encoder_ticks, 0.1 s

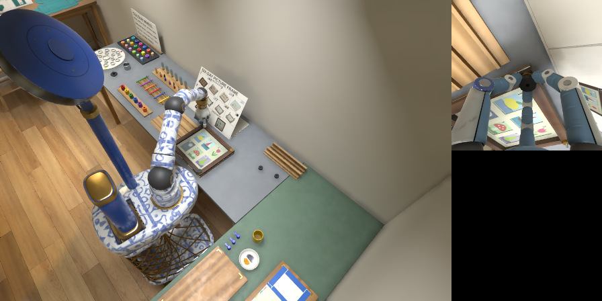R joints -47 60 -12 67 13 55 84, 506 384 873, -1 0 -100, 62 -78 -1, 20, tips 0 -17 145, 18 8 145, -15 10 145. Torso joints 584. Base. Camera -55 -665 2186, 34 48 -81, 82 -57 0
1515,2727,1913,2812,2199,2671,3007,20,0,-17,145,18,8,145,-15,10,145,584,0,0,2048

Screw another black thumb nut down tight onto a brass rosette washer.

1497,2731,1878,2809,2234,2675,3153,17,0,9,128,-20,-5,118,17,-11,118,584,0,0,2048
